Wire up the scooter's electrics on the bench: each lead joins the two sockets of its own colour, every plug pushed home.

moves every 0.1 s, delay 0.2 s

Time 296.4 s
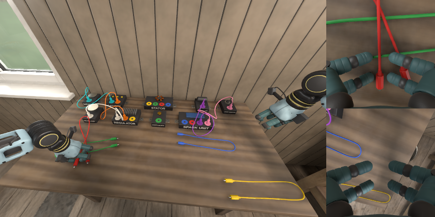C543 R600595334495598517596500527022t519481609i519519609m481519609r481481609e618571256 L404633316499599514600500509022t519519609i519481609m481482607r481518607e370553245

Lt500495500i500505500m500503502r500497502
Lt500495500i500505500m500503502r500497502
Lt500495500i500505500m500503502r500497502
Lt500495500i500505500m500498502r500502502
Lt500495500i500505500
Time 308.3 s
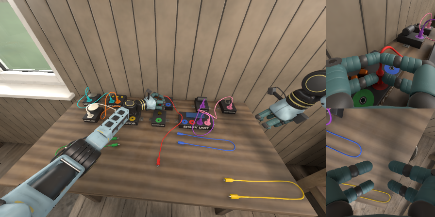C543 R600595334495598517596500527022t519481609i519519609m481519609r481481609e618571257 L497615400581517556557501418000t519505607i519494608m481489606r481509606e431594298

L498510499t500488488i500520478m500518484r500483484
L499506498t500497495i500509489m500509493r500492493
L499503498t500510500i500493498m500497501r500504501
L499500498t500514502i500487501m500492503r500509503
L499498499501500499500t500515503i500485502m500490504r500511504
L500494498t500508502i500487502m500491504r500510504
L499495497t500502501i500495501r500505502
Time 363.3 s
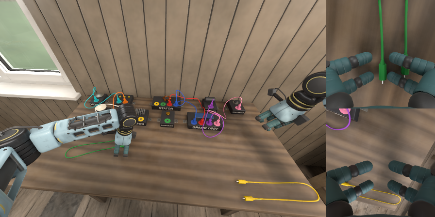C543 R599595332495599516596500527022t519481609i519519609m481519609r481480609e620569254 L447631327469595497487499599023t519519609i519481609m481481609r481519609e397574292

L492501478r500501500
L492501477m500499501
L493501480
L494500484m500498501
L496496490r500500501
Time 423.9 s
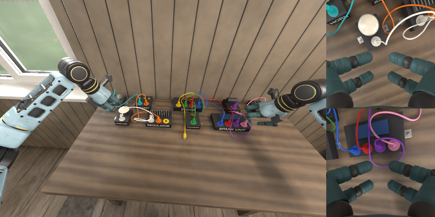C543 R595602345484593533596523483022t519481609i519519609m481519609r481480609e617574255 L434595355516596524589497454022t519519609i519481609m481481609r481519609e387572282

L459500482
L476499489
R500500500 L489499494
hold
hold
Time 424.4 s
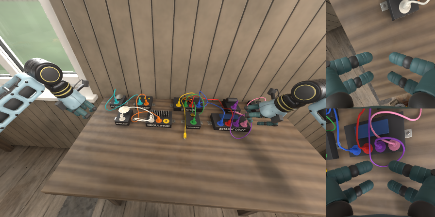C543 R595602345484593533596523483022t519481609i519519609m481519609r481480609e618575256 L412595346508598516591500459022t519519609i519481609m481481609r481519609e378566271

hold
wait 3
R501500499 L501501499
hold
R501499498
hold
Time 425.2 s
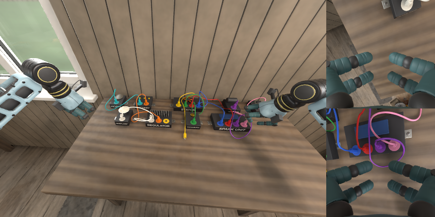C543 R595602346484593533596523483022t519481609i519519609m481519609r481480609e617575256 L411595345507598516591500459022t519519609i519481609m481481609r481519609e378566270

hold
hold
hold
B500504500
B500513500
B500525500
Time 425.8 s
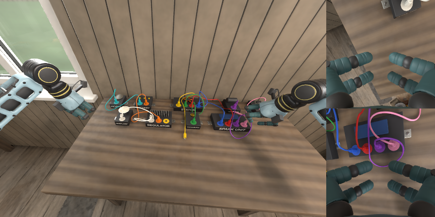C543 R595602345484593533596523483022t519481609i519519609m481519609r481480609e618574255 L411595345507598516591500459022t519519609i519481609m481481609r481519609e378566270

B500537500
B500546500
B499554500
B499559500
B500562500
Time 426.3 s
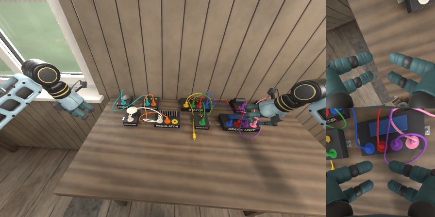C543 R594602345484593533596523483022t519481609i519519609m481519609r481480609e617575256 L411595345507598516591500459022t519519609i519481609m481481609r481519609e377566270

B500563500
L500500500 B500561500
B500557500
B500550500
B499542500
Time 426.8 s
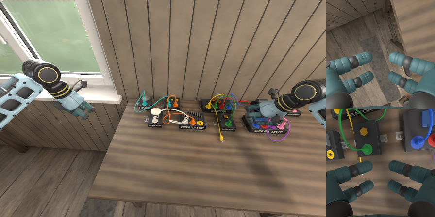C543 R595602345484593533596523483022t519481609i519519609m481519609r481480609e618574255 L412596345507598516591500459022t519519609i519481609m481481609r481519609e378566270

B499532500
B500521499
B500509500
hold
hold
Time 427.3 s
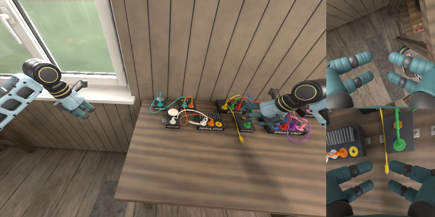C543 R596601345484593533596522483022t519481609i519519609m481519609r481480609e619574255 L412596345508598516591500459022t519519609i519481609m481481609r481519609e379566270

hold
R498499499
hold
hold
hold
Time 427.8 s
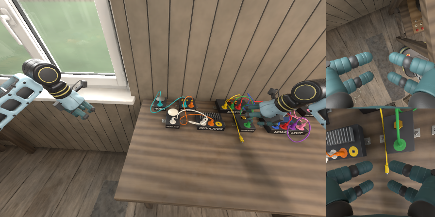C543 R595602345484593533596523483022t519481609i519519609m481519609r481480609e617575256 L411595345507598516591500459022t519519609i519481609m481481609r481519609e378566270

hold
R500504499495500497500
R499510499489500494500
R499517500480500489500
R498522500474500486500
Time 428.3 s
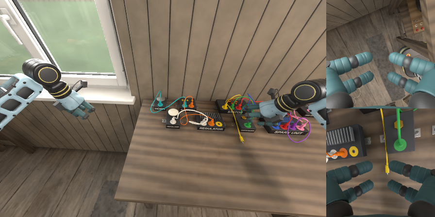C543 R595602345485593532596522483022t519481609i519519609m481519609r481480609e617575256 L412595345507598516591500459022t519519609i519481609m481481609r481519609e378566270

R497523500479500488500
R497521500488500492500
R498515499
hold
hold
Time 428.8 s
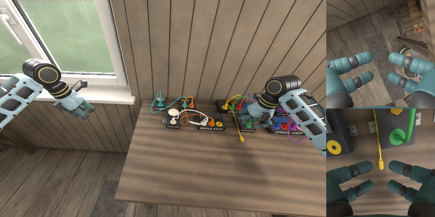C543 R595611345499600505598502480022t519481609i519519609m481519609r481480609e609576269 L412596345507598516591500459022t519519609i519481609m481481609r481519609e378566270

R500500499500500500500
hold
hold
R500510499500498500500
R499521499500495500500
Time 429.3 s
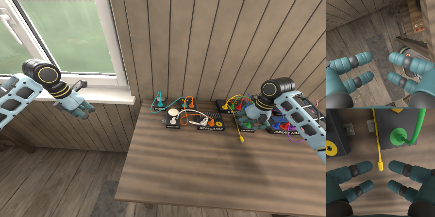C543 R594613345501600504598500480022t519481609i519519609m481519609r481480609e609577270 L412595345507598516591500459022t519519609i519481609m481481609r481519609e378566270

R498529500500494500500
R498529500500494500500
R499520499
hold
hold
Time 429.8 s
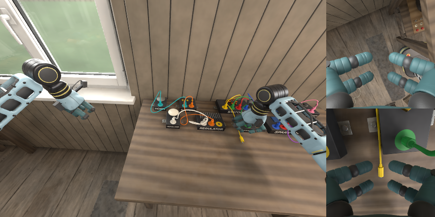C543 R594621345500600503599500486022t519481609i519519609m481519609r481480609e608579269 L412595345507598516591500459022t519519609i519481609m481481609r481519609e378566270

hold
hold
R500503499
R499508499500499500500
R498514499500498500500
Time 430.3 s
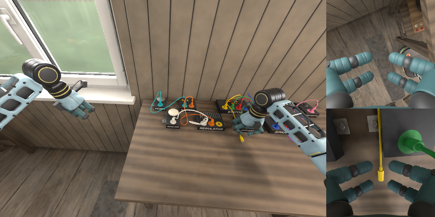C543 R594624345500600503599500487022t519481609i519519609m481519609r481480609e608580269 L412595345507598516591500459022t519519609i519481609m481481609r481519609e378566270

R498518499500497500500
R499520499
R499520500
R499516500
R499512500
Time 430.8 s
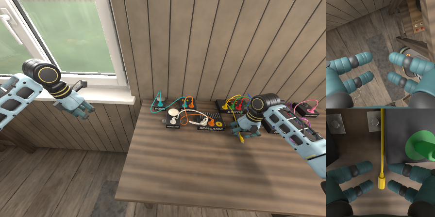C543 R593631345500600503599500490021t519481609i519519609m481519609r481480609e607582268 L412595345507598516591500459022t519519609i519481609m481481609r481519609e378566270

Ri500501501
hold
R501504500m500501501r500500501
hold
Rm500501502
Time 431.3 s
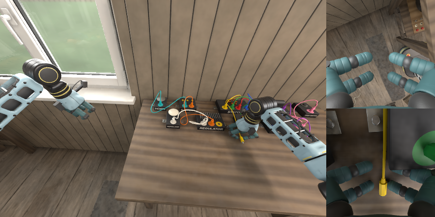C543 R593634346500600503599500490022t519481609i519519609m481519608r481481608e607584269 L412595345507598516591500459022t519519609i519481609m481481609r481519609e378566271

Rr500500502
Rt500505500i500495500m500496501r500504501
hold
Rt500505500r500504501
Rt500505500i500495500m500496501r500504501
Rt500505500r500504501
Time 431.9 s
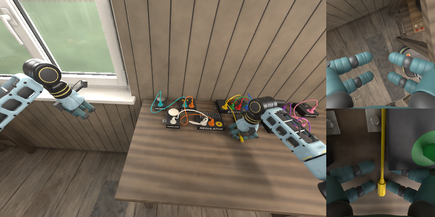C543 R593634346500600503599500490015t519485609i519517609m481516608r481484608e607584269 L412595345507598516591500459022t519519609i519481609m481481609r481519609e378566271

Rt500505500i500495500m500497501
Rt500505500i500495500m500502501r500498501
Rt500505500i500495500m500502501r500498501
Rt500505500i500495500
Rt500505500i500500501
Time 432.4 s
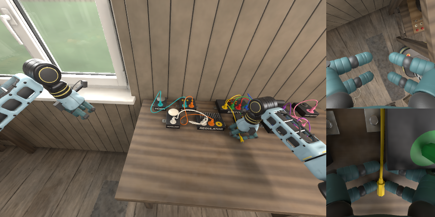C543 R594634346500600503599500490004t519492609i519513609m481513608r481487608e607584269 L412595345507598516591500459022t519519609i519481609m481481609r481519609e378566271

Rt500505500i500501500
Rt500503498i500495497m500496499r500504499
Rt500509491i500483488m500485490r500514490
Rt500513485i500476477m500478480r500521480
Rt500515484i500475475m500478478r500522478
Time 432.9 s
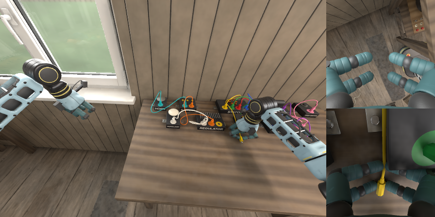C543 R593634346500600504599500490001t519497609i519514609m481514607r481487607e607584269 L412595345507598516591500459022t519519609i519481609m481481609r481519609e378566271

R499502500i500476477m500479480r500521480
Rt500513488i500479480
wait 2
R500494500
R500486499i500479479
R499473500503497501500t500513487
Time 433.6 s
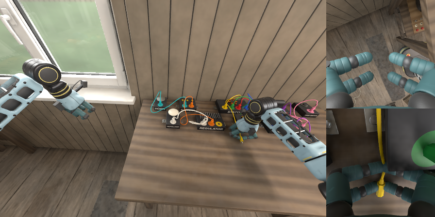C543 R593634345500600503599500490000t519499606i519509606m481511606r481489606e607584268 L412595345507598516591500459022t519519609i519481609m481481609r481519609e378566271

R498462500507494503500e511487494
R496455502516488508500
R494452503524483511500
R490454504532479513500
R487455505537478513500
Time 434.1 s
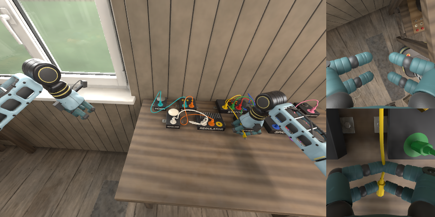C543 R593623346496599511600504496000t519498607i519508607m481512606r481490606e611580265 L412595345507598516591500459022t519519609i519481609m481481609r481519609e378566270

R483460507540479512500
R479464510541481511500
R475471513543483510500
R472477515544485509500
R470485516544489510500
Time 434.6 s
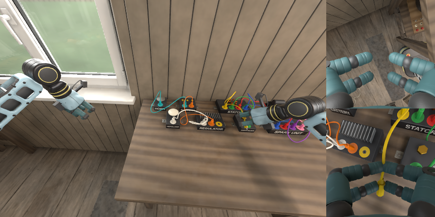C543 R586605350470579554594514532000t519498607i519508607m481512606r481490606e620575247 L412595345507598516591500459022t519519609i519481609m481481609r481519609e378566270

R470493517542493511500
R472507518536497512500
R475518517527500511500
R480522514516501508500
R485520510
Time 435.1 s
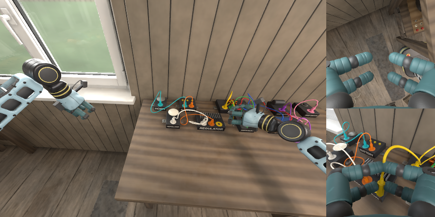C543 R572599358450530581585501552000t519498607i519508607m481512606r481490606e617586239 L412595345507598516591500459022t519519609i519481609m481481609r481519609e378566270

R491513505t500512488i500480480m500480481r500520481
Rt500510491i500483485m500482486r500517486
Rt500508494i500486489m500486490r500514490
Rt500506496i500490493m500489494r500510494
Rm500489493
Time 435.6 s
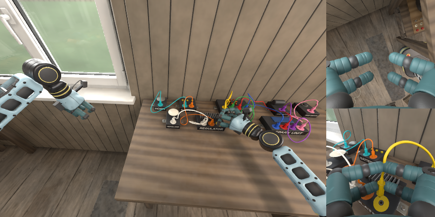C543 R566606362449514585586500552000t519498607i519508607m481512606r481490606e607600240 L412595345507598516591500459022t519519609i519481609m481481609r481519609e378566270

Rr500511492
Ri500489492
R502496496
R505491491e507493493
R512487481499500499500e517482484
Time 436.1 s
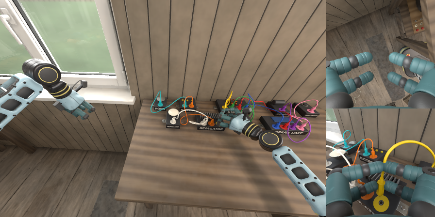C543 R566606362449515585586500552000t519498607i519509608m481512608r481489608e607600240 L412595345507598516591500459022t519519609i519481609m481481609r481519609e378566270

R518484469496500497500e526468474
R518486464486500494500t500507495i500488491m500487491r500513491e538441477
R513491466472501491500t500509493i500485488m500485488r500515488e542414492
R506498470461503489500t500510491i500483485m500483485r500517485e532419508
R503505474454508489500t500512489i500481482m500481483r500519483
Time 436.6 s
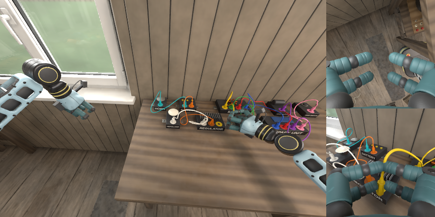C543 R572601352450525583586501551000t519498607i519509608m481512608r481489608e615589233 L412595345507598516591500459022t519519609i519481609m481481609r481519609e378566270

R502510476452513489500t500513488i500480480m500479480r500520481
R501512477452517490500t500514486i500479477m500478477r500522478
R499517479453520489500
R497522482454522487500i500479477m500478477
R497528485457524485500
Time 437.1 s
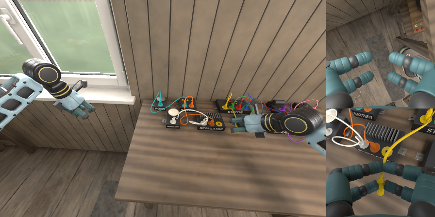C543 R574606341468578553593517531000t519498607i519508607m481512608r481490607e622572240 L412595345507598516591500459022t519519609i519481609m481481609r481519609e378566271

R498532487460526484500
R499537489468525487500
R499542490479523491500
R499541492489517495500
R500534494
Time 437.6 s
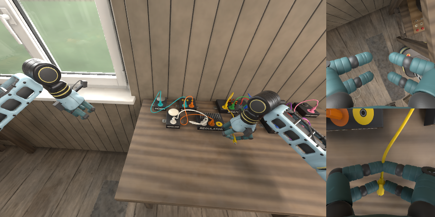C543 R574620334496600506599505487000t519499607i519508607m481512608r481490607e611583263 L412595345507598516591500459022t519519609i519481609m481481609r481519609e378566270

R500522497
R500511498t500513488i500480480m500479480r500520480
Rt500511490i500483484m500482484r500517484
Rt500509493i500486488m500485488r500514489
Rt500506495i500489492m500488492r500511492
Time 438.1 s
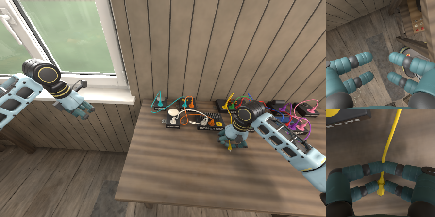C543 R574632333500600500597500476000t519498607i519508607m481512608r481490607e607587264 L412595345507598516591500459022t519519609i519481609m481481609r481519609e378566270

hold
Rt500506495i500489492m500488492r500511492
Rt500500498i500495495m500493495r500506495
Rt500490500i500504499m500501498r500498499
Rt500485501i500510501m500506500r500492501
Rt500485502i500511502m500507501r500492501
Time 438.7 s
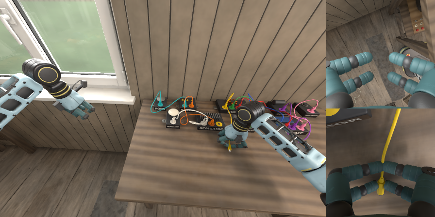C543 R574632333500600500597500476000t519497608i519508608m481512609r481489608e607587264 L412595345507598516591500459022t519519609i519481609m481481609r481519609e378566270

Rt500489501m500507501r500492500
Rt500496500m500503500r500497500
Ri500501500m500501500
Rt500501500
hold
